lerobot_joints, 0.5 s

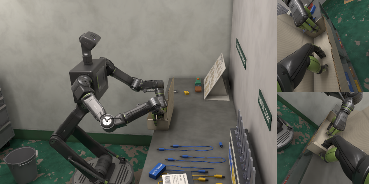R joints 50 34 -38 82 84 -90 -57, 499 -168 48, 0 -1 -100, 1 100 -1, 4, tips 15 40 123, 24 59 124, 6 59 123, -10 43 56, -22 42 51. L joints 48 15 -45 86 59 -78 -31, 506 4 18, 6 4 -100, -24 97 3, 29, tips 15 -24 124, 23 -67 124, 6 -69 125, -10 -40 67, -22 -39 59. Torso joints 370. Base. Camera 780 -1769 992, -21 89 -40, 98 20 -7
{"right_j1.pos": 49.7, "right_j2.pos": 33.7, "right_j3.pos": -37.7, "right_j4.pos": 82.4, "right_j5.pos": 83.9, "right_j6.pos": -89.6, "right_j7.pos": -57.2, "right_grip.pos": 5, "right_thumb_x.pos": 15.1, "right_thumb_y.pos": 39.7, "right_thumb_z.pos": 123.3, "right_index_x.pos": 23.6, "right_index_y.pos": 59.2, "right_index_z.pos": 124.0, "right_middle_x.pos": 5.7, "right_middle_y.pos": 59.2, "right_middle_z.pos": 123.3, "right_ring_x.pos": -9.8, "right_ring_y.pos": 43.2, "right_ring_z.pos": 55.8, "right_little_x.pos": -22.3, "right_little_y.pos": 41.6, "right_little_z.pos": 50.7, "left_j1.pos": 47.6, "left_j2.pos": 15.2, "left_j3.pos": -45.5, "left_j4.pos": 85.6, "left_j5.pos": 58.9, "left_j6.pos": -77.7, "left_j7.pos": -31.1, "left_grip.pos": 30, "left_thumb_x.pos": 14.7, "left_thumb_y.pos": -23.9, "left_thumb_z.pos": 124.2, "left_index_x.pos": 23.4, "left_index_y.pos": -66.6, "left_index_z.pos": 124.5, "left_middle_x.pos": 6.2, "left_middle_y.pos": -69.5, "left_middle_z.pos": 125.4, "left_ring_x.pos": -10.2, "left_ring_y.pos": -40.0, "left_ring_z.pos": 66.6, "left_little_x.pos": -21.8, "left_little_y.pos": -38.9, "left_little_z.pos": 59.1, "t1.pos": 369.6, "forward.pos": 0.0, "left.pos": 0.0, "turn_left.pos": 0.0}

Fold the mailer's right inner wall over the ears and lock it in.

{"right_j1.pos": 49.6, "right_j2.pos": 33.6, "right_j3.pos": -38.0, "right_j4.pos": 81.8, "right_j5.pos": 83.4, "right_j6.pos": -89.5, "right_j7.pos": -57.6, "right_grip.pos": 0, "right_thumb_x.pos": 13.0, "right_thumb_y.pos": 47.4, "right_thumb_z.pos": 120.3, "right_index_x.pos": 22.6, "right_index_y.pos": 54.0, "right_index_z.pos": 123.0, "right_middle_x.pos": 5.6, "right_middle_y.pos": 56.1, "right_middle_z.pos": 122.2, "right_ring_x.pos": -9.9, "right_ring_y.pos": 43.2, "right_ring_z.pos": 55.6, "right_little_x.pos": -22.1, "right_little_y.pos": 41.7, "right_little_z.pos": 50.7, "left_j1.pos": 46.9, "left_j2.pos": 14.9, "left_j3.pos": -46.9, "left_j4.pos": 84.1, "left_j5.pos": 57.2, "left_j6.pos": -77.3, "left_j7.pos": -31.4, "left_grip.pos": 43, "left_thumb_x.pos": 15.7, "left_thumb_y.pos": -24.1, "left_thumb_z.pos": 124.3, "left_index_x.pos": 25.4, "left_index_y.pos": -92.6, "left_index_z.pos": 126.5, "left_middle_x.pos": 6.2, "left_middle_y.pos": -69.0, "left_middle_z.pos": 125.4, "left_ring_x.pos": -10.4, "left_ring_y.pos": -40.0, "left_ring_z.pos": 66.6, "left_little_x.pos": -21.6, "left_little_y.pos": -38.9, "left_little_z.pos": 59.1, "t1.pos": 368.8, "forward.pos": -0.1, "left.pos": -0.2, "turn_left.pos": 0.0}
